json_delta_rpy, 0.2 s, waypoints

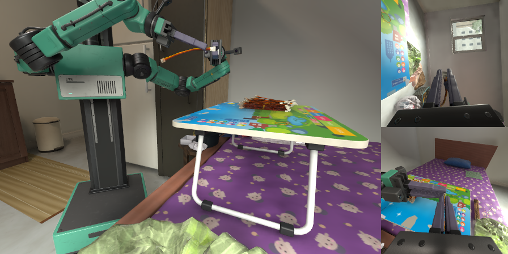R 443 346 944, 46 80 -38, 87 -50 0, 2. L 453 383 937, 87 -48 -8, 7 -3 100, 12. Camera 962 119 835, -91 33 -23, 34 94 0

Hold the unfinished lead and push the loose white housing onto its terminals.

{"right": {"position": {"x": 0.6, "y": 1.6, "z": -0.7}, "rotation": {"roll": 0.1, "pitch": -0.2, "yaw": 0.7}, "grip": 0.00}, "left": {"position": {"x": 1.5, "y": 2.0, "z": 0.7}, "rotation": {"roll": 3.1, "pitch": -2.7, "yaw": -0.5}, "grip": 0.00}}
